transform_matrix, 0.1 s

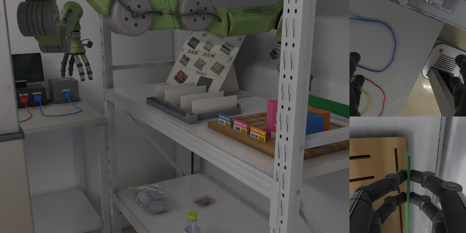R 759 -213 86, 34 0 -94, 94 1 34, 0, tips 19 -6 146, 18 8 146, -18 7 146, -18 -8 146. L 239 525 81, 0 0 -100, 32 -95 0, 126, tips 18 74 147, 18 -74 147, -18 -74 147, -18 74 147. Base. Camera -166 -1137 359, 45 85 -27, 89 -46 -1
right matrix: -0.008 0.940 0.340 0.759 1.000 0.008 0.003 -0.213 0.000 0.340 -0.940 0.086; gripper: 0.000; thumb: 0.019 -0.006 0.146; index: 0.018 0.008 0.146; middle: -0.018 0.007 0.146; ring: -0.018 -0.008 0.146
left matrix: 0.949 0.315 0.003 0.239 0.315 -0.949 -0.002 0.525 0.002 0.003 -1.000 0.081; gripper: 0.126; thumb: 0.018 0.074 0.147; index: 0.018 -0.074 0.147; middle: -0.018 -0.074 0.147; ring: -0.018 0.074 0.147
base: 0.000 0.000 0.000

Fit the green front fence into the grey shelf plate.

right matrix: -0.013 0.942 0.335 0.754 1.000 0.013 0.001 -0.202 -0.003 0.335 -0.942 0.099; thumb: 0.019 0.026 0.124; index: 0.018 -0.034 0.114; middle: -0.018 -0.036 0.112; ring: -0.018 0.036 0.111
left matrix: 0.949 0.315 0.003 0.239 0.315 -0.949 -0.003 0.525 0.001 0.004 -1.000 0.081
